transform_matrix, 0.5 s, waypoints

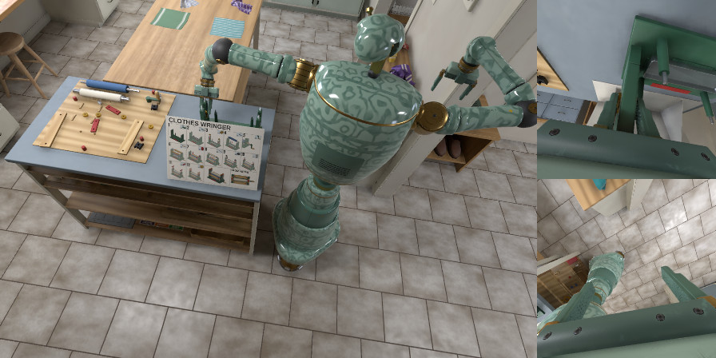R 341 -331 411, 0 0 -100, 0 -100 0, 110. L 6 673 123, -60 -17 -78, 26 -96 0, 28. Base. Camera -908 49 1219, 53 14 -84, 39 -92 9
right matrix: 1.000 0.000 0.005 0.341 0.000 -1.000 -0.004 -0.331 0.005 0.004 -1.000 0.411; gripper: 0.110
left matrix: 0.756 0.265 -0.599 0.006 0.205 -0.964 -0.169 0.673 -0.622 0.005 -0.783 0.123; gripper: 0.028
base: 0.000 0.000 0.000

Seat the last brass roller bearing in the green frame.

right matrix: 1.000 0.000 0.005 0.341 0.000 -1.000 -0.004 -0.332 0.005 0.004 -1.000 0.411
left matrix: 0.757 0.263 -0.598 0.005 0.205 -0.965 -0.165 0.673 -0.620 0.003 -0.785 0.082; gripper: 0.000
